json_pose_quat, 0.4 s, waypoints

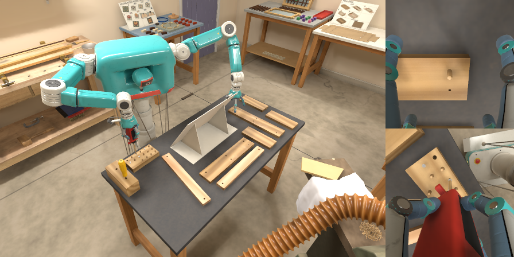R 383 -131 183, -1 1 -100, -58 82 2, 36, tips 0 -23 122, 24 0 122, 0 26 122, -25 0 122. L 201 596 67, 0 1 -100, -36 -93 -1, 126, tips 0 72 123, 73 0 123, 0 -72 123, -72 0 123. Base. Camera 1374 -197 1033, -70 29 -65, 38 93 1
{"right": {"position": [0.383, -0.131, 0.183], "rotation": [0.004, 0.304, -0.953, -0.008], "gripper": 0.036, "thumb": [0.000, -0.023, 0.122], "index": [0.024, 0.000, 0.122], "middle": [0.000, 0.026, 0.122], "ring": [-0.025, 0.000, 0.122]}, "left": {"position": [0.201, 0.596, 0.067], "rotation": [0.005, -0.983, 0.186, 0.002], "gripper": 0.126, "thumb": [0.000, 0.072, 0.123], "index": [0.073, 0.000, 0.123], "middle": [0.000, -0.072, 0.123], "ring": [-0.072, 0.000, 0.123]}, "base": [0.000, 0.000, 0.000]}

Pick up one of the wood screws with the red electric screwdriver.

{"right": {"position": [0.383, -0.131, 0.179], "rotation": [0.003, 0.304, -0.953, -0.008], "gripper": 0.021, "thumb": [0.000, 0.009, 0.100], "index": [-0.019, 0.000, 0.086], "middle": [0.000, -0.019, 0.085], "ring": [0.019, 0.000, 0.086]}, "left": {"thumb": [0.000, 0.072, 0.124], "index": [0.073, 0.000, 0.124], "ring": [-0.072, 0.000, 0.124]}}
